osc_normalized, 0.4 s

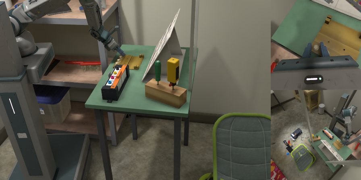R 300 -499 32, 23 -57 -79, -93 -37 0, 28. Base. Camera -1382 -698 856, 84 7 -54, 4 -100 -6

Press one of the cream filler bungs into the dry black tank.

[0.000, 0.001, -0.001, 0.000, 0.000, 0.000, 0.88, 0.000, 0.000, 0.000]
